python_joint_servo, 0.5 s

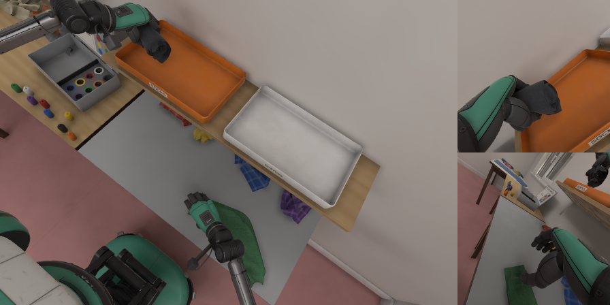R joints 72 68 -81 123 100 -29 -32, 430 -75 123, 12 32 -94, 32 88 34, 60, tips 15 9 124, 21 84 125, 4 85 125, -13 85 122, -28 86 110. L joints -29 139 41 72 120 -38 10, 691 286 440, 32 -6 -95, -93 16 -33, 12, tips 15 -33 124, 21 -60 125, 5 -60 126, -13 -61 122, -27 -63 109. Torso joints 224. Base. Camera 322 -179 978, 38 15 -91, 58 -81 11
right.servo_j([1.254, 1.192, -1.408, 2.139, 1.743, -0.503, -0.564])
right.gripper.move(0.060)
right.move_thumb(0.015, 0.009, 0.124)
right.move_index(0.021, 0.084, 0.125)
right.move_middle(0.004, 0.085, 0.125)
right.move_ring(-0.013, 0.085, 0.122)
right.move_little(-0.028, 0.086, 0.110)
left.servo_j([-0.508, 2.434, 0.708, 1.260, 2.099, -0.661, 0.172])
left.gripper.move(0.012)
left.move_thumb(0.015, -0.033, 0.124)
left.move_index(0.021, -0.060, 0.125)
left.move_middle(0.005, -0.060, 0.126)
left.move_ring(-0.013, -0.061, 0.122)
left.move_little(-0.027, -0.063, 0.109)
torso.move(0.224)
base.move(0.000, 0.000, 0.000)

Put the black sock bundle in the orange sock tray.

right.servo_j([1.256, 1.192, -1.408, 2.140, 1.742, -0.504, -0.562])
right.move_little(-0.027, 0.086, 0.109)
left.servo_j([-0.685, 2.488, 0.847, 1.148, 1.968, -0.781, 0.272])
left.gripper.move(0.008)
left.move_thumb(0.015, -0.036, 0.124)
left.move_index(0.021, -0.059, 0.124)
left.move_middle(0.004, -0.059, 0.125)
left.move_little(-0.028, -0.063, 0.109)
